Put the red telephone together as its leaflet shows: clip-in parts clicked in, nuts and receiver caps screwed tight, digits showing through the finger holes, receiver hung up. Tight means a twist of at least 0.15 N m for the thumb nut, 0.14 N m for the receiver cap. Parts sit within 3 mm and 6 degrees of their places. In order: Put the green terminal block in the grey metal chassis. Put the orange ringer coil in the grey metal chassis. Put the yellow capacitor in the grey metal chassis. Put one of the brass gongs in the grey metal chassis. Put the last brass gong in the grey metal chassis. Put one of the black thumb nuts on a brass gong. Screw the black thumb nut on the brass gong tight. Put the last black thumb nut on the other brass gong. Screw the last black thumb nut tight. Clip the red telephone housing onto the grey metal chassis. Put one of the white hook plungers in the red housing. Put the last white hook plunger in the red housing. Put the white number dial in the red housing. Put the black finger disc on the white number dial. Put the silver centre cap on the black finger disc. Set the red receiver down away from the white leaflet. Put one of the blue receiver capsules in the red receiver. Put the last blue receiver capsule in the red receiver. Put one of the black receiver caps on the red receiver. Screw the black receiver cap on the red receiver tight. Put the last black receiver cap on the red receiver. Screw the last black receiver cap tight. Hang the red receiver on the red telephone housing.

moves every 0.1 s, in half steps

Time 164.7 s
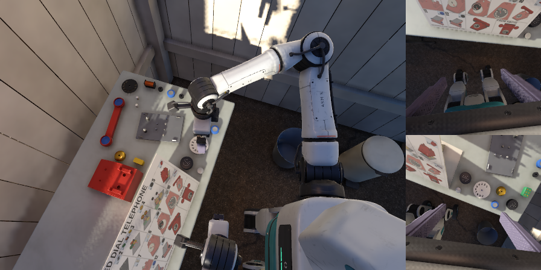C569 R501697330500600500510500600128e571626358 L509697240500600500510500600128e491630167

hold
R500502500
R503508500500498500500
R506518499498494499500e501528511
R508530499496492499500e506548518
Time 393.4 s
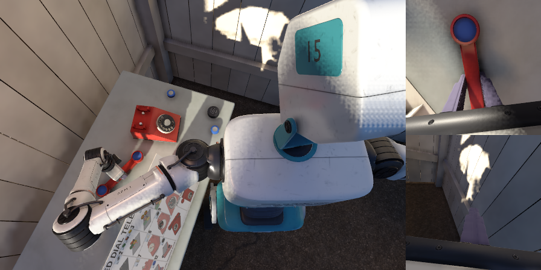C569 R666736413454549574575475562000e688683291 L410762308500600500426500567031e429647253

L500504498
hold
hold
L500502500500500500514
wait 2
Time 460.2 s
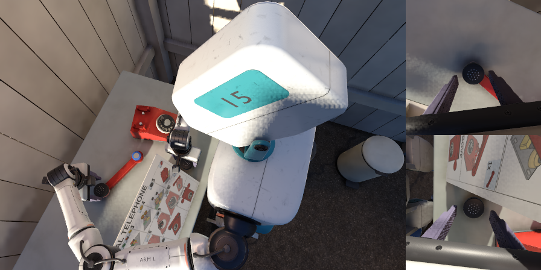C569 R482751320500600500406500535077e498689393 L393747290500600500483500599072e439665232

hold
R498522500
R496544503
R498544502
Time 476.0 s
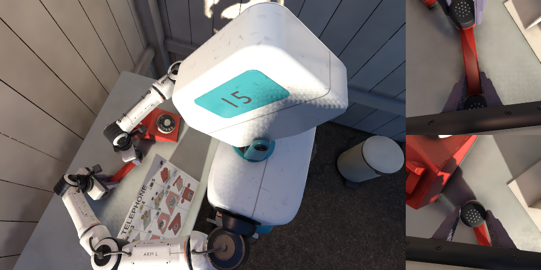C569 R427755327500600500537500407057e483675375 L403761301521595524574500433031e441675235

hold
R500500500500508500500
R500500500500546500500e498496498
R500500500500588500500
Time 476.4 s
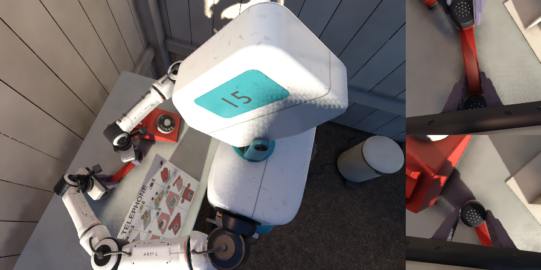C569 R427755326500600500522500403057e483675375 L403761301521595524574500433031e441675235

R500500500500606500500
R500500500500608500500
R500500500500608500500
R500500500500610498500e500504498
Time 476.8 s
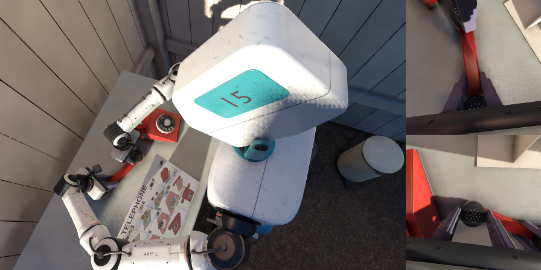C569 R427755326500600500445500417057e484677374 L403761301521595523574500433031e441675235

R500500500500610498500
R500500500500610500500
R500500502500610500500
R500500502500608498500
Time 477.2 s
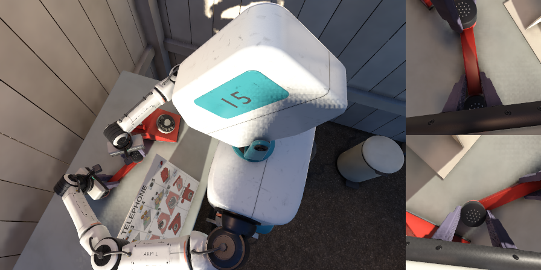C569 R427756326500600500401500485057e484679374 L403761301522595523574500433031e441675235

R500500500500608498500e502504498
R500500500502610500500
R500500500502610500500
R502500500500610498500
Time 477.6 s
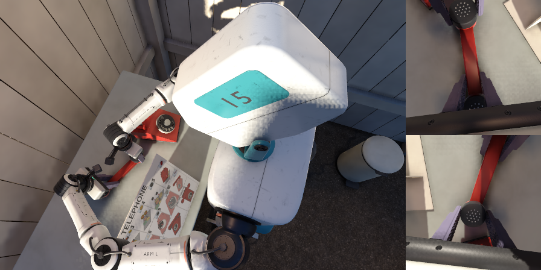C569 R427756326500600500422500562057e485681374 L403761301521595524574500433031e441675235

R502500502500610498500
R500500502500608500500e502508498
R500500502500608500500 L498500500
R500500500500610498500
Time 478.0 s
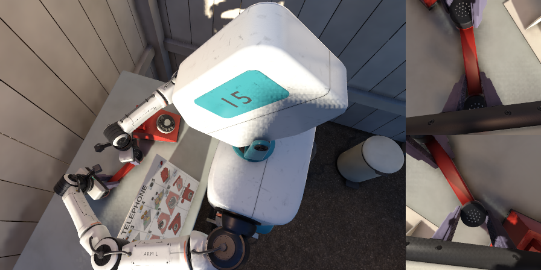C569 R427756327500600500493500600057e486683373 L403761301522595523574500433031e441675235

R502500500500610498500
R502500500500610500500e504512497
R502500500500608500500
R500500500500608500500
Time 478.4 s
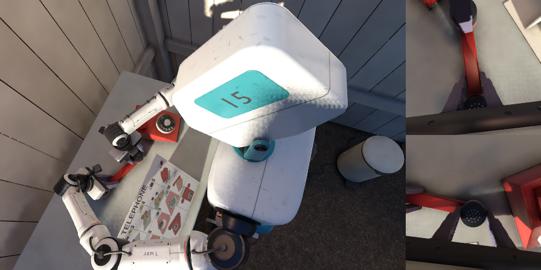C569 R427756327500600500569500572057e487686372 L403761301522595523574500432031e441675235

R500500500500610500500
R500500500500610500500e505512495
R502500500500610500500
R502500500500602500500
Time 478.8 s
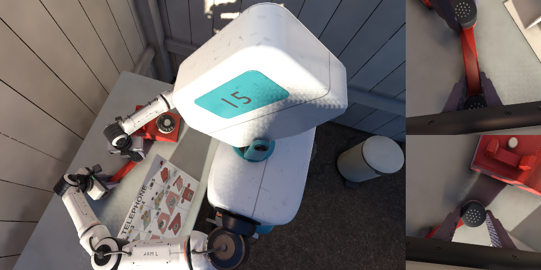C569 R427756327500600500600500498057e488690370 L403761301522595523574500432031e441675235

R500500498500562500500
R500500500500522500500
hold
hold
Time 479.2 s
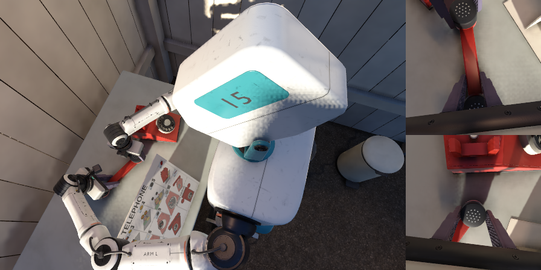C569 R427756327500600500595500470057e489691369 L403761301522595523574500432031e441675235

R500500500500546500500
R500500500500584500500e505510493
R500500500500560500500
R500500500500522500500
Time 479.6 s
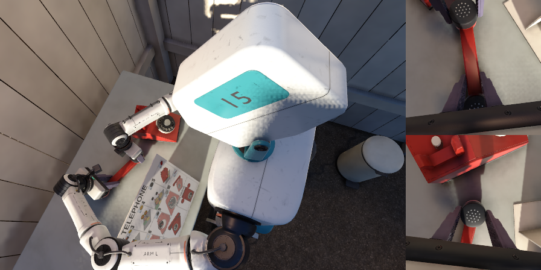C569 R427756327500600500578500437057e489693368 L403761301522595523574500433031e441675235

hold
hold
R500500500500498500511
hold
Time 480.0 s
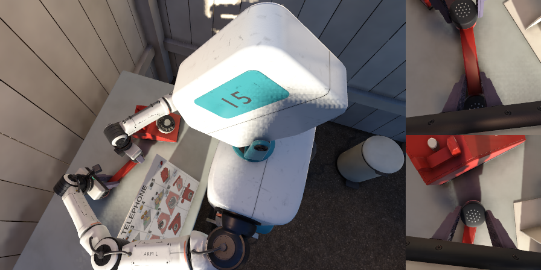C569 R427756327500600500575500434057e489693368 L403761301522595523574500433031e441675235

hold
hold
hold
hold
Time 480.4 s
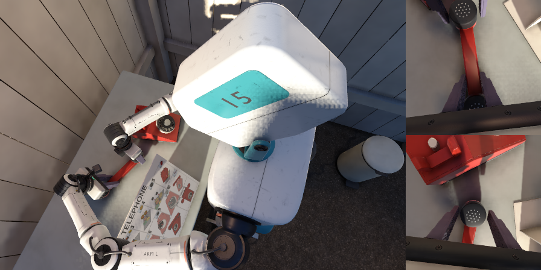C569 R427756327500600500576500434068e489693368 L403761301522595523574500433031e441675235

R500500500500494500500
R500500498500456500500
R500500500500414500500
R500500500500396500500
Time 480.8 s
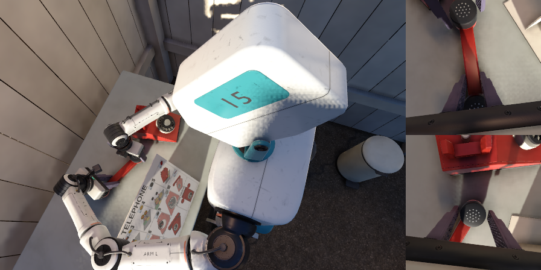C569 R427756326500600500593500463068e489692369 L403761301521595524574500433031e441675235

R500500500498394500500e492480514
R500500500498394500500
R500498502500392500500
R500500500500392500500
